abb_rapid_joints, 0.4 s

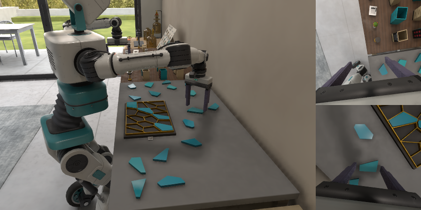R joints 103 41 -115 81 -77 76 18, 538 -276 40, 0 0 -100, -32 95 0, 92. L joints 115 74 -104 113 100 -97 103, 390 360 141, 0 0 -100, 90 -44 0, 128. Torso joints 296. Base. Camera -180 -1049 568, 47 76 -45, 85 -53 0
T_ROB_R: MoveAbsJ [103.3,41.2,-115.3,81.2,-77.5,75.7,17.9], vmax, fine, tool0;
T_ROB_R: g_MoveTo 92.4;
T_ROB_L: MoveAbsJ [115.1,73.8,-103.8,113.4,100.4,-96.8,103.2], vmax, fine, tool0;
T_ROB_L: g_MoveTo 128.0;
Set_torso [296.3];
Set_base [0.0,0.0,0.0];

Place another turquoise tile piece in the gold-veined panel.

T_ROB_R: MoveAbsJ [102.7,41.1,-115.4,81.4,-77.9,75.0,18.1], vmax, fine, tool0;
Set_base [-0.2,0.0,0.0];
